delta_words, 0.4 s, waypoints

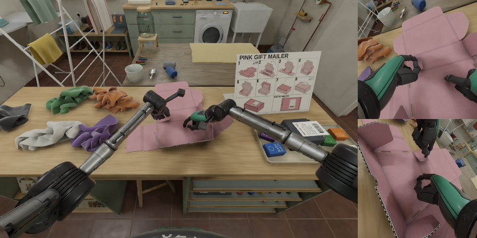R 82 559 442, 2 100 -3, -71 4 70, 0, tips 33 78 94, 29 110 121, 5 40 64, -10 38 59, -22 37 54. L -56 532 481, 26 96 -6, 37 -16 -91, 0, tips 33 -78 95, 28 -111 121, 6 -40 64, -10 -37 59, -22 -38 54. Base. Head 0 46. Camera 572, 0 73 68, 100 0 0

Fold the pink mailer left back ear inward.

R right 3 down 16 near 3 tipnear 3 tipright 3t500500500i498496502m500500500r500500500l500500500 L left 37 up 20 near 9 tipleft 1t500500500i501502500m500500500r500500500l500500501 E501500
